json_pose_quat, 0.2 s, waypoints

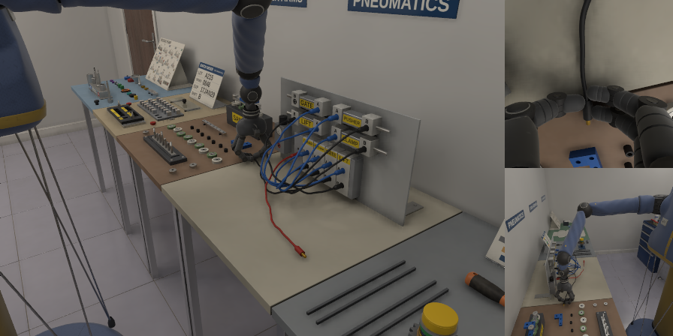R 832 -59 6, 3 8 -100, -93 38 0, 4, tips 0 -17 158, 15 6 160, -15 14 160. Base. Camera 41 -1212 639, 51 74 -43, 82 -58 -3
{"arm": {"position": [0.832, -0.059, 0.006], "rotation": [0.035, -0.557, 0.829, 0.024], "gripper": 0.004, "thumb": [0.000, -0.017, 0.158], "index": [0.015, 0.006, 0.160], "middle": [-0.015, 0.014, 0.160]}, "base": [0.000, 0.000, 0.000]}

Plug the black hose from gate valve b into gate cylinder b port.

{"arm": {"position": [0.832, -0.060, 0.019], "rotation": [0.033, -0.557, 0.829, 0.023], "gripper": 0.000, "thumb": [0.000, -0.012, 0.157], "index": [0.015, 0.003, 0.158], "middle": [-0.015, 0.009, 0.158]}, "base": [0.000, 0.000, 0.001]}
